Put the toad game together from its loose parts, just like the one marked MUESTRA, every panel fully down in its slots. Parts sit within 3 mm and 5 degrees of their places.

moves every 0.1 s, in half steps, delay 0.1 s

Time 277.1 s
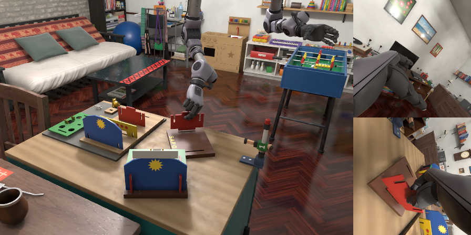C528 R516643527452587492521503402001t515539624i521555625m505554625r488542556l472540552e521576630 L655559555474518405407521529096t515512623i526395624m505394625r484394622l460398603e647568688

R500500500
R500502500
R499504497
R499508497502498501500
R499510497
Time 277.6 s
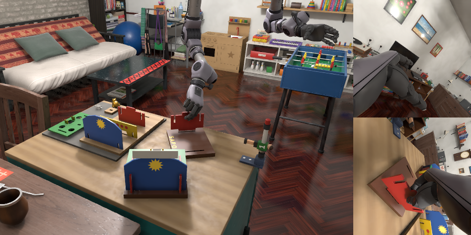C528 R516644527452587492522503402001t515539624i521555625m505554625r488542556l472540552e521576629 L655559555474518405407521529096t515512623i526395624m505394625r484394622l460398603e647568688

R500512500
R500514500
R500518500
hold
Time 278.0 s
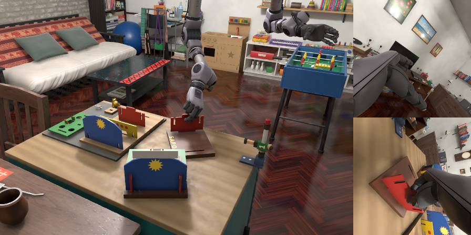C528 R516646526451587492522504403001t515539624i521555625m505554625r488542556l472540552e522576628 L655559555474518405407521529096t515512623i526395624m505394625r484394622l460398603e647568688

hold
hold
hold
Rt501511496i500495498m500495497
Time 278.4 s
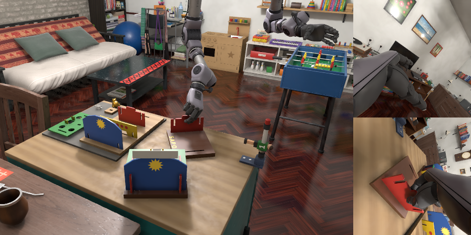C528 R516648526451587492522504403002t515539624i521555625m505554625r488542556l472540552e522576628 L655559555474518405407521529096t515512623i526395624m505394625r484394622l460398603e647568688

Rt500504499i500498499m500498499
Rt500499500i500501500m500501500
hold
Rt500499500i500501500m500501500
Ri500501500m500501500
Rt500497500i500503500m500503500
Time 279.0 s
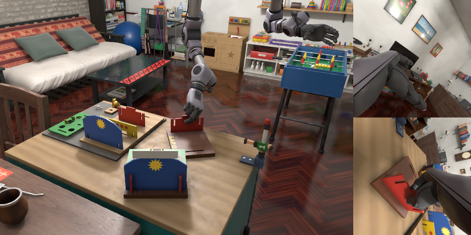C528 R516648526451587492522504403005t515536625i521557625m505556625r488542556l472540552e522576628 L655559555474518405407521529096t515512623i526395624m505394625r484394622l460398603e647568688

Rt500493500i501506500m500507500r500499503l500499502
Rt500494500r500499505l500499504
Rr500499505l500499505
Rr500499506l500499505
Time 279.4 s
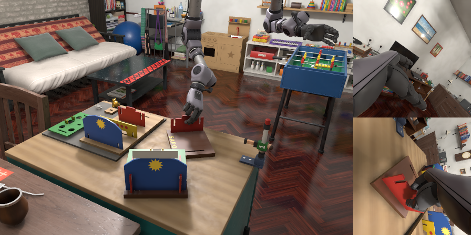C528 R516648526451587492522504403017t515531625i522562625m505562625r488541560l473539554e522576628 L655559555474518405407521529096t515512623i526395624m505394625r484394622l460398603e647568688

Rr500499505l500499504
Rr500499504
R500498500
R500496500
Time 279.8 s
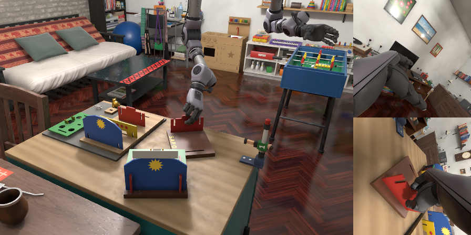C528 R516648526451587492522504403018t515530625i522563625m505563625r489540565l473538559e522576628 L655559555474518405407521529096t515512623i526395624m505394625r484394622l460398603e647568688

R500484500
R500468500500502500500t500501500
R493448503500504500500
R482434505500508500500
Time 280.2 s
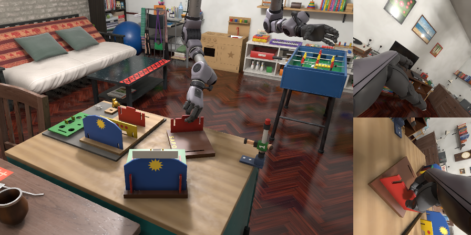C528 R516642527451587492521503402018t515531625i522563625m505563625r489540566l473538559e521576630 L655559555474518405407521529096t515512623i526395624m505394625r484394622l460398603e648568688

R454438510500516500500
R427446515500524500500
R409464520499530502500
R405482522499532502500
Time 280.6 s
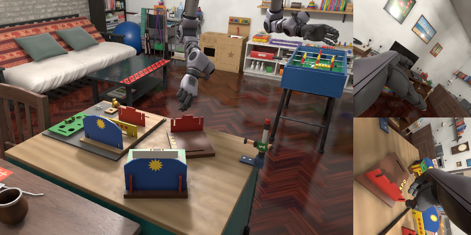C528 R504630529451587499508503400017t515531625i522563625m505563625r489540566l473538559e509573633 L655559555474518405407521530096t515512623i526395624m505394625r484394622l460398603e648568688

R402494523497534501500
R398498525497534501500
R398500525499534502500
R402502523499532502500
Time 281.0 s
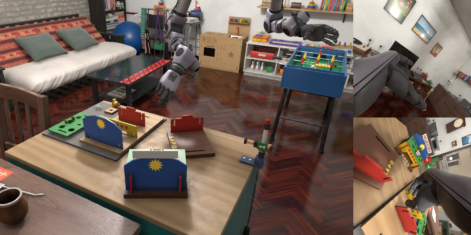C528 R485628534452587508485501401017t515531625i522563625m505563625r489540566l473538559e496569632 L655559555474518405407521530096t515512623i526395624m505394625r484394622l460398603e648568688

R402506523499532502500
R404510524499528502500
R416516520500524500500
R427522518500520500500
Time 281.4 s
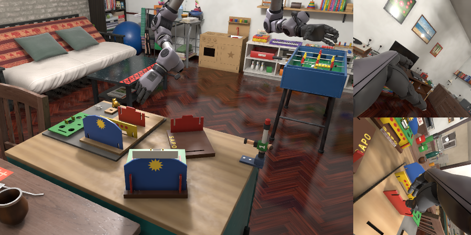C528 R463630540455587519463500407017t515531625i522563625m505563625r489540566l473538559e481561630 L655559555474518405407521530096t515512623i526395624m505394625r484394622l460398603e648568688

R450528512499512502500
R474530509
R491520503
R497506501
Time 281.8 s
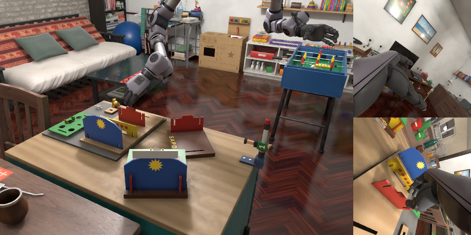C528 R451636543457587523453500412017t515531625i522563625m505563625r489540566l473538559e478560628 L655559555474518405407521529096t515512623i526395624m505394625r484394622l460398603e647568688

hold
hold
R502514501
R499530502
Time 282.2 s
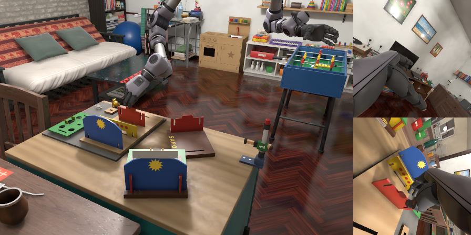C528 R451636543457587523454500411017t515531625i522563625m505563625r489540566l473538559e478560628 L655559555474518405407521529096t515512623i526395624m505394625r484394622l460398603e647568688

R502536501
R500536500498500499500
R500530500
R500522500
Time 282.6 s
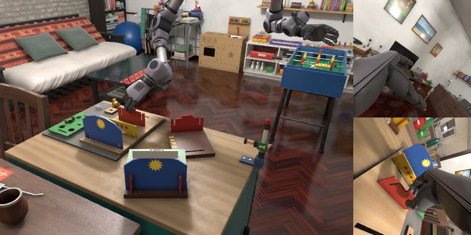C528 R451644543457588522453500411017t515531625i522563625m505563625r489540566l473538559e484564626 L655559555474518405407521529096t515512623i526395624m505394625r484394622l460398603e647568688

R500512500
R501504498
hold
Rt500502500i500499500m500498500
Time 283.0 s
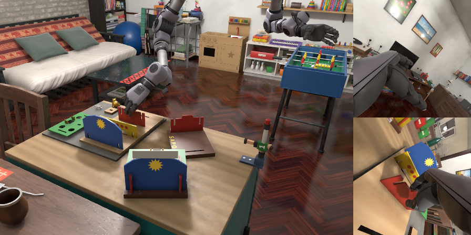C528 R451647543457588522454500411017t515531625i522563625m505563625r489540566l473538559e485564625 L655559555474518405407521529096t515512623i526395624m505394625r484394622l460398603e647568688

Rt500505500i500496500m500495500
Rt500505500m500495500
Rt500505500i500496500m500495500
Rt500505500i500496500m500494500
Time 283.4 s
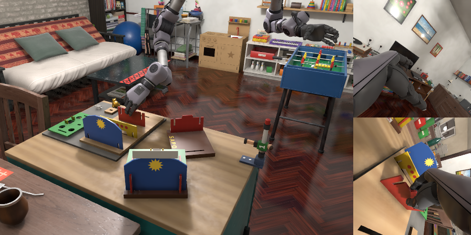C528 R451647543457588522454500411009t515536625i522560625m505558626r489540566l473538559e485564625 L655559555474518405407521529096t515512623i526395624m505394625r484394622l460398603e647568688

Rt500505500i500496500m500495500
Rt500501500i500495500m500499500
Rt500500499i500495500m500500499
Rt500505499i500499500m500497499
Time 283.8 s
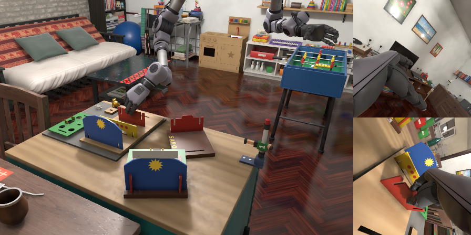C528 R451647543457588522454500411004t515537625i521556626m505556626r489540566l473538559e485564625 L655559555474518405407521529096t515512623i526395624m505394625r484394622l460398603e647568688

Rt501511497i500498499m500494498r500500499
Rt502517495i500496498m500492497r500500497l500500497
Rt502518494i499493497m500491496
Rr500500497
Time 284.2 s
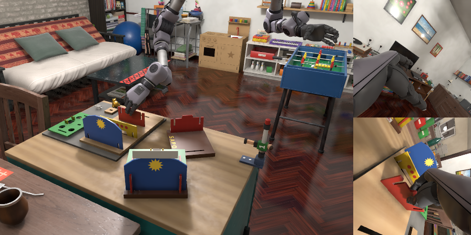C528 R451647543457588522454500411001t515539625i521555625m505555626r489540563l473538557e485564625 L655559555474518405407521529096t515512623i526395624m505394625r484394622l460398603e647568688

R500492500r500500497l500500498
R500484500t502516494l500500498
R500474500m500491495r500500497l500500498
R500468500
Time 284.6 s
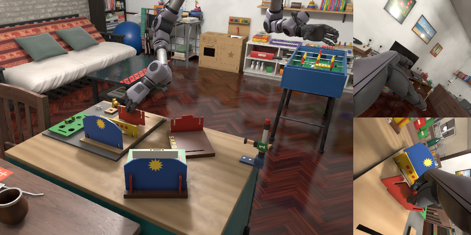C528 R451643543457588522454500411001t515539625i521556625m505555626r489540560l473538554e483563626 L655559555474518405407521529096t515512623i526395624m505394625r484394622l460398603e647568688

R500478500r500501497l500501498
hold
hold
Rr500501499l500501498
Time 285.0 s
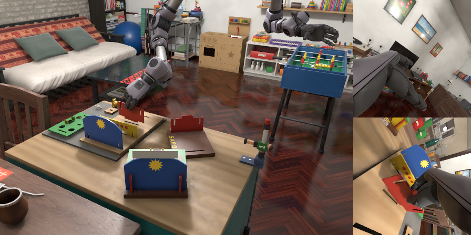C528 R451641543457588522454500411001t515539625i521556625m505555626r488541557l473539553e481562627 L655559555474518405407521529096t515512623i526395624m505394625r484394622l460398603e647568688

R501500498
R516498487500498500500
R535498473500494500500r500501499l500501499
R554496457500488500500
R567494449502482501500
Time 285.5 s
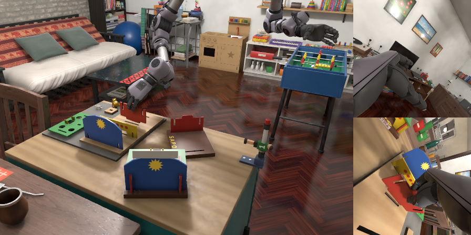C528 R456640539457588521457500410001t515539625i521556625m505555626r488542556l472540551e486565625 L655559555474518405407521529096t515512623i526395624m505394625r484394622l460398603e647568688

R576492443501478498500
R581492439501476498500
R582492437500474500500
R582492437500474500500
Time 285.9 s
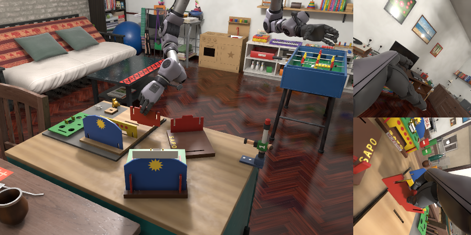C528 R473639526454588514472501404001t515539625i521556625m505555626r488543556l472540550e497571619 L655559555474518405407521529096t515512623i526395624m505394625r484394622l460398603e647568688

R581494439500472500500
R582492437498470499500
R582492437499472497500
R579492438501472498500
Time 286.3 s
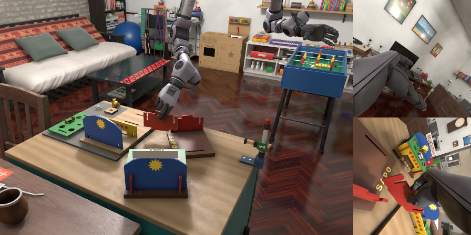C528 R492637512452588504494501400001t515539625i521556625m505555626r488543556l472540550e510574611 L655559555474518405407521529096t515512623i526395624m505394625r484394622l460398603e647568688

R579492438500474500500
R581496439498474499500
R581500439499476497500
R576506443501478498500
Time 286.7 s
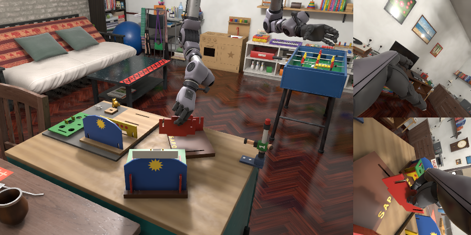C528 R509636498452588494514501401001t515539625i521556625m505555626r488543556l472540550e522575601 L655559555474518405407521529096t515512623i526395624m505394625r484394622l460398603e647568688

R564516449500484500500
R548528462498490499500
R526532479
R512530493
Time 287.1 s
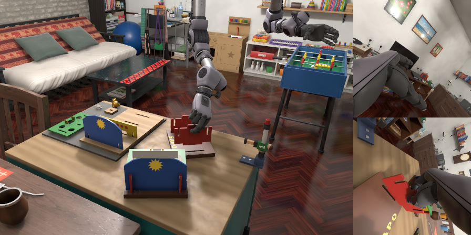C528 R522640488453588490524501403001t515539625i521556625m505555626r488543556l472540550e530572591 L655559555474518405407521529096t515512623i526395624m505394625r484394622l460398603e647568688

R503518499
hold
R498500499
hold
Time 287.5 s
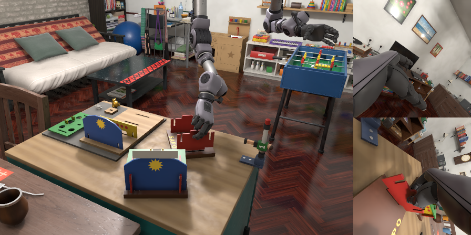C528 R523644487454588489524501403001t515539625i521556625m505555626r488543556l472540550e531572590 L655559555474518405407521529096t515512623i526395624m505394625r484394622l460398603e647568688

hold
hold
R497504501
R497508501
R498510499502498501500
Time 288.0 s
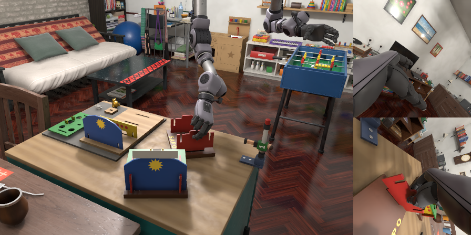C528 R522645487454588489524501403001t515539625i521556625m505555626r488543556l472540550e530572590 L655559555474518405407521529096t515512623i526395624m505394625r484394622l460398603e647568688

R499510497
R500514500
R499516502
R497514505
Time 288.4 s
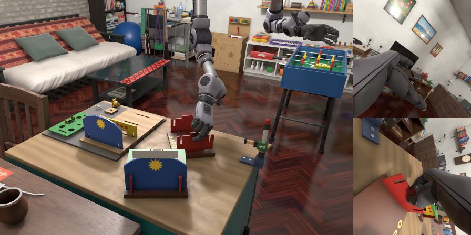C528 R523647487453588490525502403001t515539625i521556625m505555625r488543556l472540550e531571588 L655559555474518405407521529096t515512623i526395624m505394625r484394622l460398603e647568688

hold
Rt502515495i499492497
hold
Rt501511496i499494497m500493497
Rt500504499i500498499m500498499
Rt500500499i500501500m500501500
R500500500t500499500
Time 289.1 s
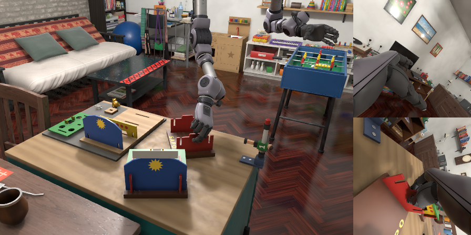C528 R522648487453588489525501403003t515538625i521557625m505555626r488543556l472540550e531571588 L655559555474518405407521529096t515512623i526395624m505394625r484394622l460398603e647568688

Ri500501500m500501500
R500500500t500499500i500501500m500501500
Rt500498500i500503500m500503500
Rt500493500i501506500m500506500r500499503l500499503
Ri501506500m500506500r500498506l500499504
Ri500504500r500498508l500499504
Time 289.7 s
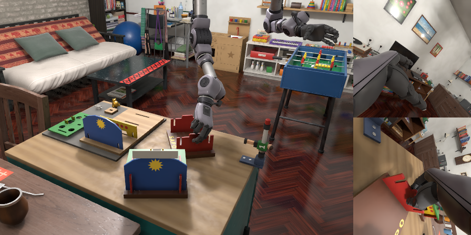C528 R522648487453588489525502403013t515533625i522561625m505560626r488542557l472540552e531571588 L655559555474518405407521529096t515512623i526395624m505394625r484394622l460398603e647568688

Ri500501500l500499505
Rr500500504l500499504
Rr500500502l500499504
hold
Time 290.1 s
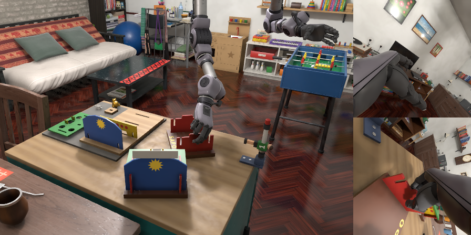C528 R522648487453588489525502403018t515530625i522564625m505563626r489540565l473538558e531571588 L655559555474518405407521529096t515512623i526395624m505394625r484394622l460398603e647568688

R500496500r500500501
R500482500
R499468502t500501500i500499500
R493448503500504500500
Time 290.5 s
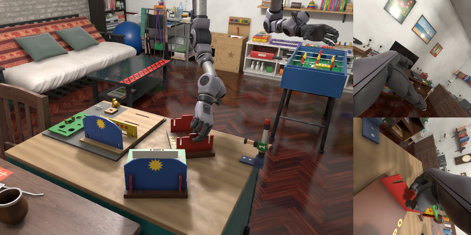C528 R522644487454588489525501403018t515530625i522563625m505563626r489540566l473538559e530572590 L655559555474518405407521529096t515512623i526395624m505394625r484394622l460398603e647568688

R482434505500508500500
R454438517500512500500
R428452528500518500500
R410472536502522501500
